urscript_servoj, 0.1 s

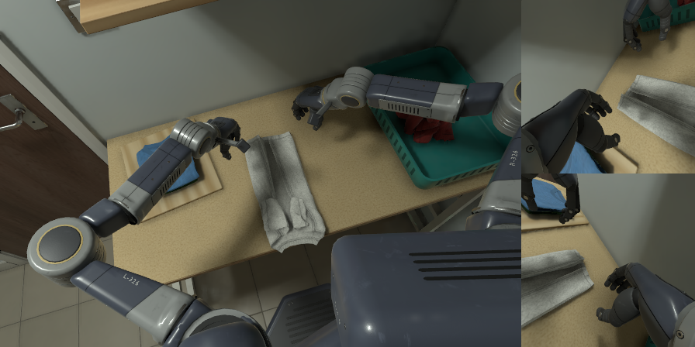R joints 33 101 -105 81 88 -42 24, 602 -98 937, 0 0 -100, 87 49 0, 44, tips 14 17 125, 21 76 125, 4 76 125, -13 77 122, -28 78 109. L joints 41 99 -102 86 90 -43 18, 585 132 939, 0 0 -100, -86 51 0, 43, tips 15 -18 125, 21 -76 126, 4 -76 125, -13 -76 121, -27 -79 109. Torso joints 535. Base. Camera 86 115 1687, 46 -5 -88, -26 -96 -9
servoj([0.5795, 1.7585, -1.8298, 1.4203, 1.5432, -0.7344, 0.4179]) # right
rq_move(139) # right
set_thumb([0.014, 0.017, 0.125]) # right
set_index([0.021, 0.076, 0.125]) # right
set_middle([0.004, 0.076, 0.125]) # right
set_ring([-0.013, 0.077, 0.122]) # right
set_little([-0.028, 0.078, 0.109]) # right
servoj([0.7139, 1.7352, -1.7788, 1.4998, 1.5647, -0.7489, 0.3086]) # left
rq_move(141) # left
set_thumb([0.015, -0.018, 0.125]) # left
set_index([0.021, -0.076, 0.126]) # left
set_middle([0.004, -0.076, 0.125]) # left
set_ring([-0.013, -0.076, 0.121]) # left
set_little([-0.027, -0.079, 0.109]) # left
set_torso([0.535])
set_base([0.000, 0.000, 0.0000])

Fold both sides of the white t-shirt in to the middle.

servoj([0.5863, 1.7669, -1.8302, 1.4377, 1.5372, -0.7312, 0.4319]) # right
rq_move(140) # right
set_thumb([0.015, 0.017, 0.125]) # right
set_little([-0.027, 0.078, 0.109]) # right
servoj([0.7227, 1.7418, -1.7773, 1.5159, 1.5599, -0.7467, 0.3188]) # left
set_base([-0.009, 0.001, -0.0009])
